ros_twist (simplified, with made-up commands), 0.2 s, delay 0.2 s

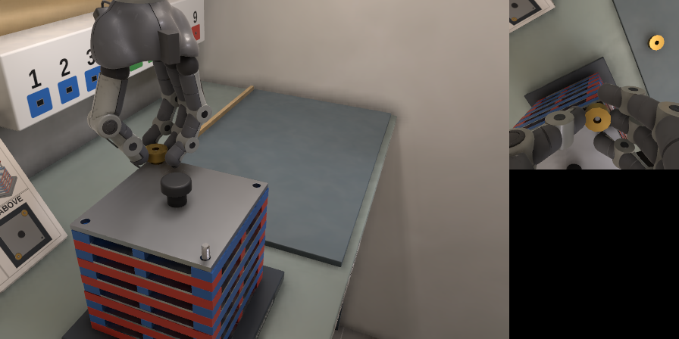R 648 193 200, 0 0 -100, -26 -97 0, 22, tips 0 -20 175, 30 12 176, 0 25 179, -30 11 175. Base. Camera 270 530 462, 47 -72 -51, -82 -57 4

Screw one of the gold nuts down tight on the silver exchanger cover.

twist: {linear: {x: 0.005, y: -0.005, z: -0.002}, angular: {x: -0.01, y: -0.01, z: -1.59}}
gripper: {position: 0.008}
thumb: {thumb_x: 0.000, thumb_y: -0.034, thumb_z: 0.011}
index: {index_x: 0.000, index_y: 0.000, index_z: 0.000}
middle: {middle_x: 0.000, middle_y: 0.042, middle_z: 0.014}
ring: {ring_x: 0.000, ring_y: 0.000, ring_z: 0.000}
cmd_vel: {linear: {x: 0.000, y: 0.000}, angular: {z: 0.00}}
